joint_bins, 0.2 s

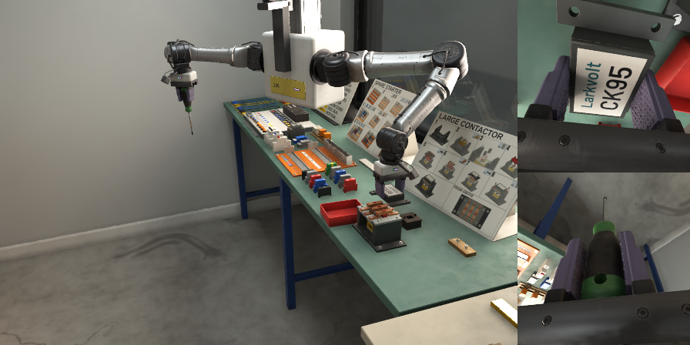R joints 97 56 -85 124 99 -97 -141, 418 -241 315, 0 0 -100, 48 -87 0, 31. L joints 70 116 -110 124 74 -54 78, 164 565 79, 0 0 -100, 92 -39 0, 57. Torso joints 395. Base. Camera 1296 1376 763, -55 -73 -40, -78 62 -7

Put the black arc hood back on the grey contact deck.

128 128 128 128 128 128 128 0 132 133 156 128 149 101 116 129 128 128 128 128
